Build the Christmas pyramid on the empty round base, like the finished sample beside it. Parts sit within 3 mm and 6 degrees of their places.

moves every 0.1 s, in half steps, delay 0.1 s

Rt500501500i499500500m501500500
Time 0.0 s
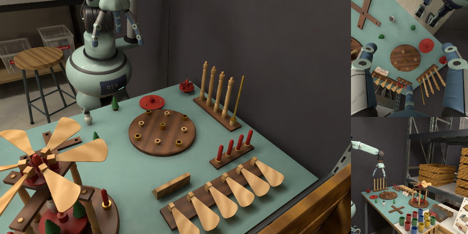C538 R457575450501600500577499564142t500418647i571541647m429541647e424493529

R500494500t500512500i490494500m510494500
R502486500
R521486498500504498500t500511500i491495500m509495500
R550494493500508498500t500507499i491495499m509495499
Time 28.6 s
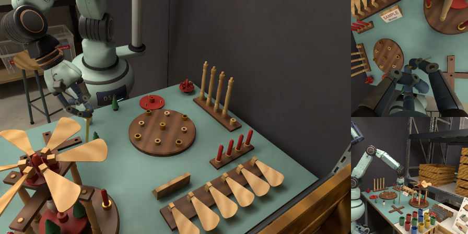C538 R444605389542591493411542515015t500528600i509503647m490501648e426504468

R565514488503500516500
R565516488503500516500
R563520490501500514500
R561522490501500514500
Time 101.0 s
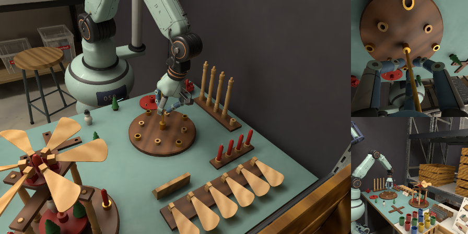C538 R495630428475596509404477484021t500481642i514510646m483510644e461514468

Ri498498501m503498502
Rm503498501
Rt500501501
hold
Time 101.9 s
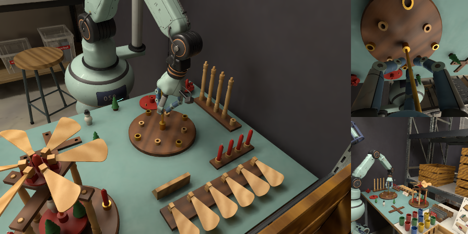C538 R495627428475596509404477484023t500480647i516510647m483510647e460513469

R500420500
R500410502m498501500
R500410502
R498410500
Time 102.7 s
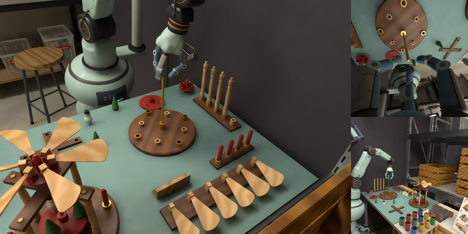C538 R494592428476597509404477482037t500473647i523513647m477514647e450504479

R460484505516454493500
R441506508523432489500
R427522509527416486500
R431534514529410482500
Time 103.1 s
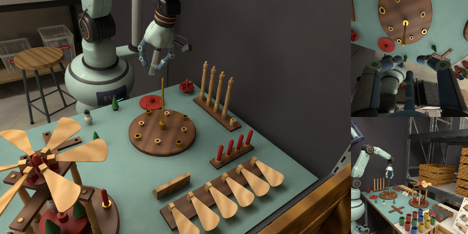C538 R484590429478597512418489443037t500473647i523513647m477514647e444501483

R439540516531406480500
R455540521529406480500
R466540524527404478500
R480540529526406476500
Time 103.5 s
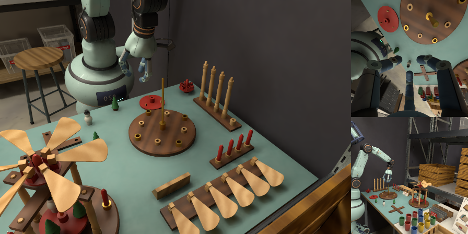C538 R472598434482597519474514405037t500473647i523513647m477514647e439498485

R490542533526404474500
R500542536526404472500
R508540537524408469500
R512540537522408467500
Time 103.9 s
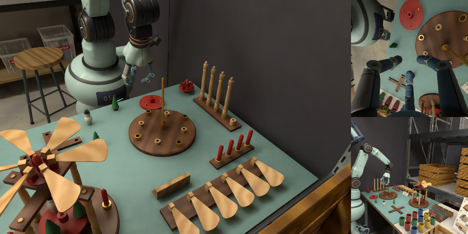C538 R471607441486596526545529416037t500473647i523513647m477514647e438498485

R514540539522406467500
R514540539520408465500
R514540539520408463500
R514540539519408461500
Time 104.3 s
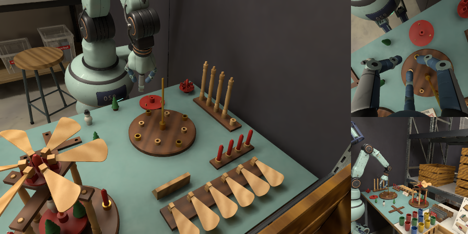C538 R474616450491594532593519470037t500473647i523513647m477514647e440499483

R514540539517408459500
R514542539517408457500
R514542539515410457500
R513542541513410455500
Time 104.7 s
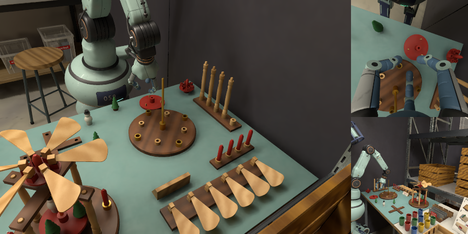C538 R477625458495592539592489537037t500473647i523513647m477514647e444501480

R514540539513412455500
R514538539511414453500
R512536533509424456500
R508532529508436462500
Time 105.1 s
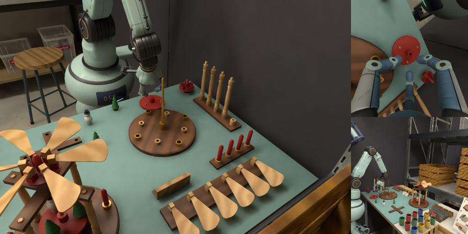C538 R480633467499590544544460581037t500473647i523513647m477514647e448504476

R509526523506448468500
R507524516504462476500
R503520510503476486500
R502518506501488492500
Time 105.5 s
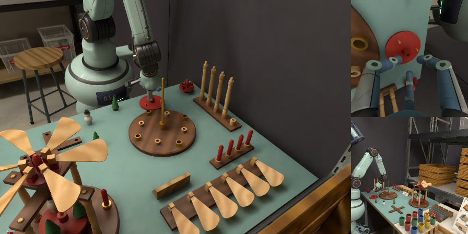C538 R481639471501588548505452588037t500473647i523513647m477514647e452507473

R500516502
R500512500500500500500
hold
hold
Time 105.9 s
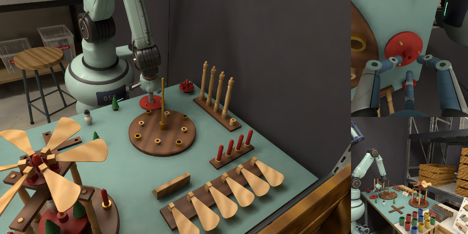C538 R481642472501588548501452588037t500473647i523513647m477514647e454509471

hold
hold
Rt500515500i501501500m498501500
hold
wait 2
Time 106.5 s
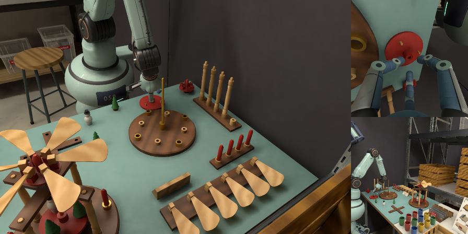C538 R481642472502588548501452588032t500483647i524514647m476514647e454509471

hold
hold
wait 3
R496508500
R494516500500502500500
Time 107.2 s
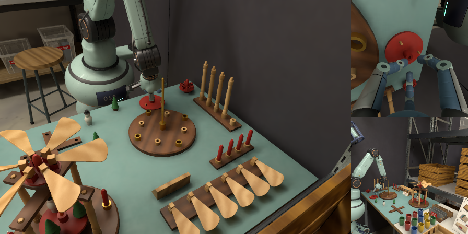C538 R481642472502588548501452588029t500488647i524514647m475515647e454509471

R496526502500502502500
R496532502
R498530500
R500520500
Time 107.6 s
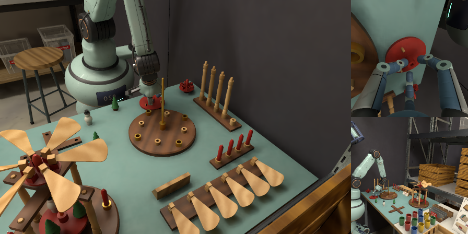C538 R480648472501588548502452588029t500488647i524514647m475515647e456512467

R500510500
hold
hold
Rt500498501i490494500m510494500
hold
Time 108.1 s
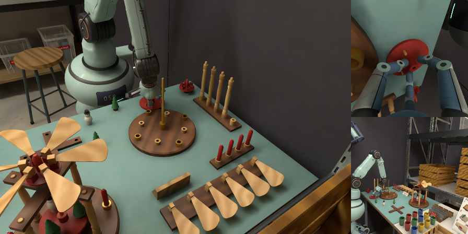C538 R480650472501588548502452588029t500489646i524514647m475515647e457514466

Rt500497501i490494500m510494500
Rt500496501
Ri493496498m508496498
Ri490495497m512495497
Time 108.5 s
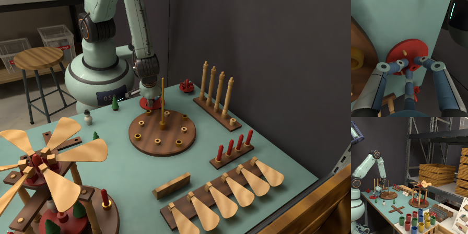C538 R480650472501588548502452588017t500488646i516509648m483508648e457514466

Rt500497502i488494495m515494495
Ri486494494m517495494
Rt500498502i484494491m519496491
Rt500499502i483494491m519498491
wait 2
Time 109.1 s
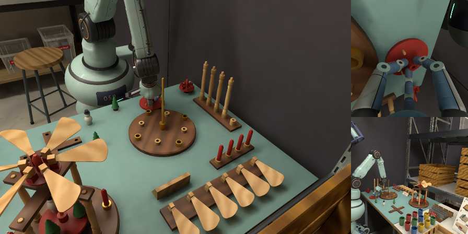C538 R480650472501588548503452588014t500488647i516507648m485506648e457514466

R500490500t500499499i496500499m502501499
R500472500500502500500t500498498i494500497m504502497
R504442496498504500500t500499496i491502496m505503496
R508418493496510502500t500500498i488503495m508503495
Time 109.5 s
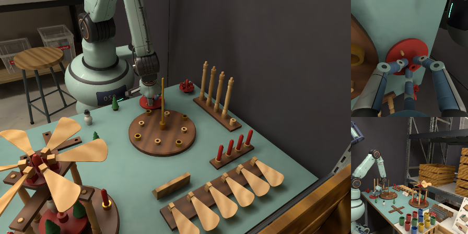C538 R480647472501588548503452588016t500488647i516507648m483508648e456512468

R521400483494524504500t500501501i487503495m511501495
R534394470490538507500i486502495m515498494
R549400459488552507500
R557408454488564505500
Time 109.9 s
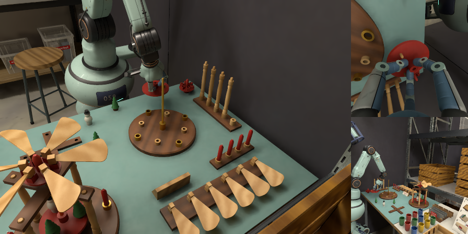C538 R485627468507591542519458589017t500489646i514509646m482512647e445501481

R559418452490568503500
R561424450490570499500
R557426448492570497500
R547426447496570494500
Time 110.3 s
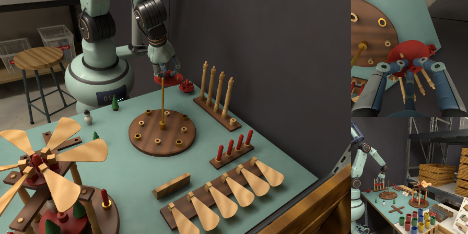C538 R498609457521594527560466572016t500489646i514510646m483512647e437497491

R532426442499570490500
R512430441501568488500
R486438441503560488500
R464448444503552488500
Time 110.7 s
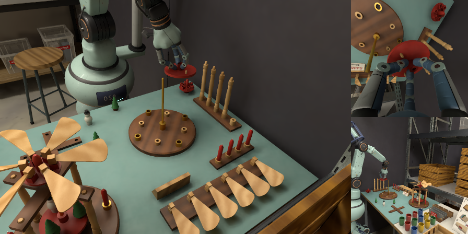C538 R506593444537592511586462533016t500489646i514510646m483512647e432495496

R447458447503544488500
R441468452505536490500
R450488465505526492500
R466504474502518494500
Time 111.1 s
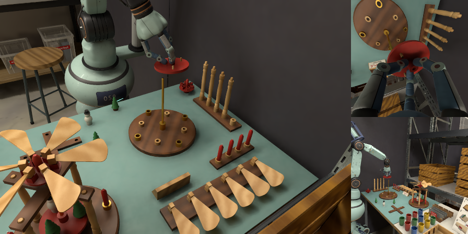C538 R495583432546589499589454502016t500489646i514510646m483512647e427493503

R481520485
R492532494500502500500
R500530500
R502522500
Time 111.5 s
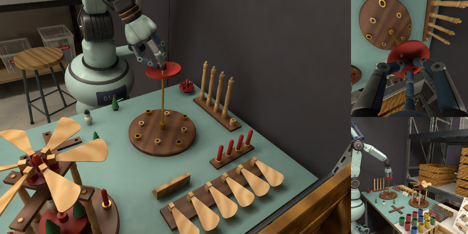C538 R490587428548587497587451494016t500489646i514510646m483512647e428493502

R500512502
R500506500
R500502500
hold
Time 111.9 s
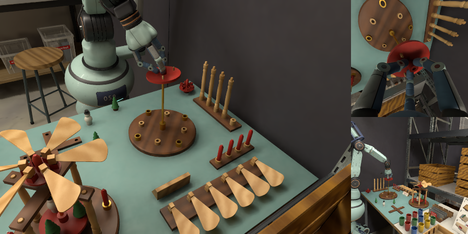C538 R491590428548587497587452494016t500489646i514510646m483512647e428494501

hold
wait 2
R500500500502508504500
R502500500505514508500
R502500500505516508500
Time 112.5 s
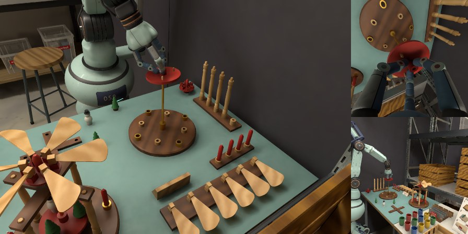C538 R491590428546589496588454490016t500489646i514510646m483512647e428494501

R502502500505516508500
R502502502505516508500
R502502500503514508500
R502502500502510506500
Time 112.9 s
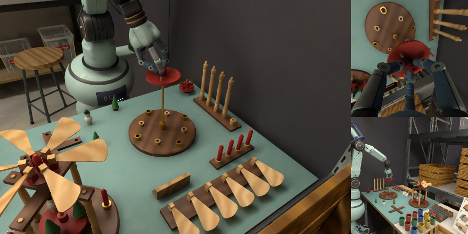C538 R491590429540591495589460478016t500489646i514510646m483512647e428494501

R500506500
R500510500
R500510500
R500506500
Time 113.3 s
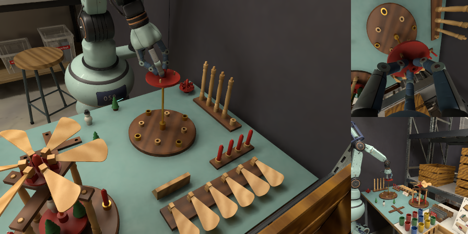C538 R491592429538592494589462475016t500489646i514510646m483512647e429494500

hold
hold
hold
R500508500
R500520500
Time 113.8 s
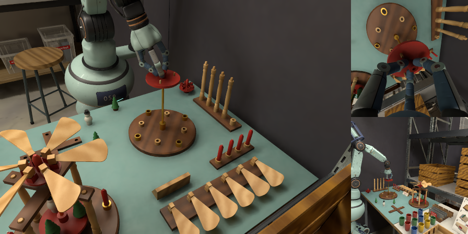C538 R491593429538592494589462475016t500489646i514510646m483512647e429494500

R500540500
R500556500
R502566500500498498500
R502572502
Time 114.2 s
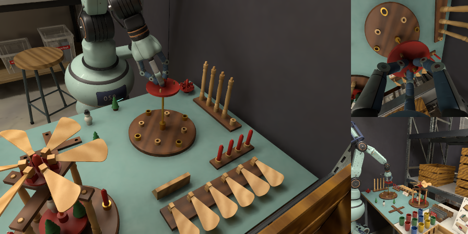C538 R491602429538592494589462475016t500489646i514510646m483512647e431495496

R500574502
R502572500
R502574500
R502572500
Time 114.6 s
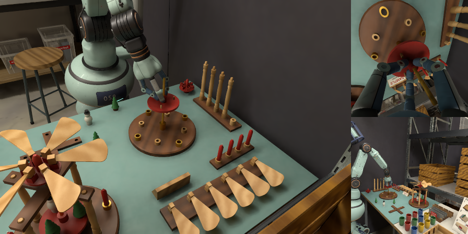C538 R491619429539592494589461476016t500489646i514510646m483512647e436498487

R500572502
R500568502
R502554500
R502536500
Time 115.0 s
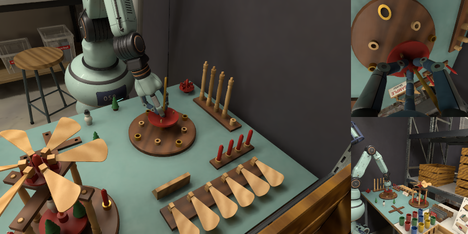C538 R491634429538592494589462475016t500489646i514510647m483512647e443503476

R500524500t500498501i499496500m507493499
R500516502500500498500t500497501i498495500m509491499
Rt500496502i497494500m508491500
Rt500499501i494496499m511492498
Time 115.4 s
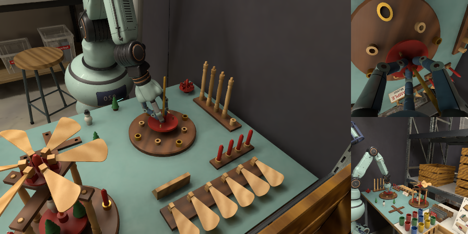C538 R491639429539592494589461476015t500488647i516506648m483507648e445506472

Rt500501500i492498498m514495495
Rt500502499i490501496m516499493
Rt500501499i496504498m502506498
Ri509507500m491507500
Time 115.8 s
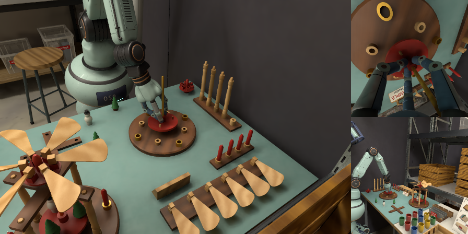C538 R491638429539592494589461475014t500488647i516506648m484504649e445506472

Ri509505499m490505500
Ri511503499m487504500
Ri507502500m493503500
Ri502502500m499503499
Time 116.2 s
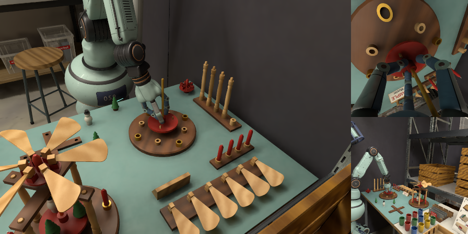C538 R491639429539592494589461476029t500488646i525511647m473510649e445506472

Ri499502500m503502499
Ri498502499m503502498
Rm502501499
Rm501501499
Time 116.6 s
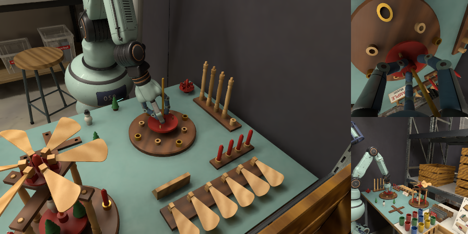C538 R491639429539592494589461476029t500488646i525513647m475513647e445506472

Ri500501500
hold
hold
R494486500t500485500i499500500m501500500
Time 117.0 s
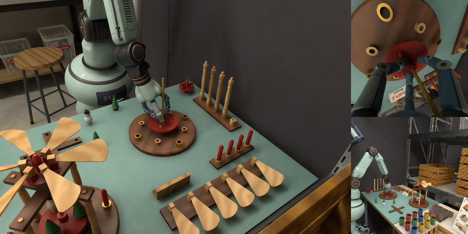C538 R491639429539592494589461475029t500488646i524514647m476514647e445506472

R488468501
R478450505t500487500
R474442504
R474454504500498502500
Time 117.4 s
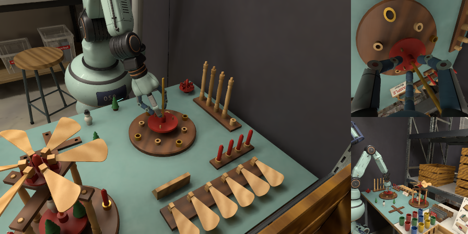C538 R488630429539592494589461476038t500474647i524514646m476514647e441502477

R472474504500496504500
R448488505500490506500
R419498507497484508500
R391504511497480508500
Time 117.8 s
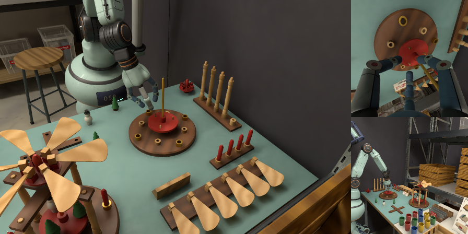C538 R479625430537593495591463481038t500473647i524514646m476514647e436499483

R375510514499476510500
R369512514499474512500
R371512514499474512500
R377514514499476512500
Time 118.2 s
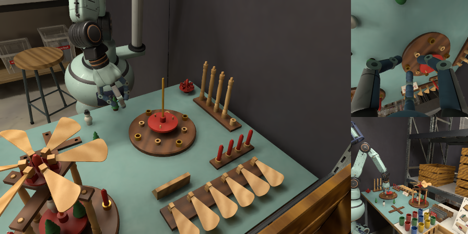C538 R452627433531595500595469498038t500473647i524514646m476514647e431497486

R385514513499478512500
R403514510499480510500
R423512507499484508500
R448512505502490506500
